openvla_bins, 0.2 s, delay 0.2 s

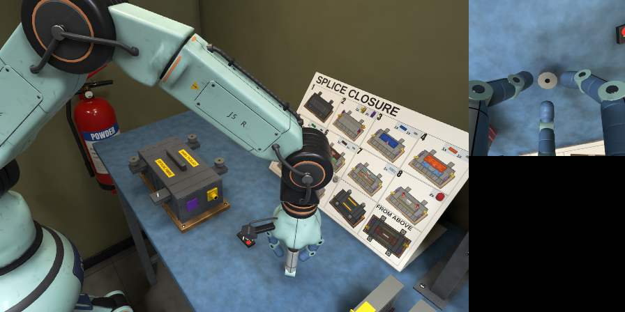R 113 205 609, 2 80 60, 23 -59 77, 36, tips 0 -26 147, 22 13 147, -22 13 147. Base. Camera 581, -2 -80 -60

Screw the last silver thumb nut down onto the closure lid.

128 134 133 128 128 128 64 128 128 128 128 128 128 128 128 128 128 128 128
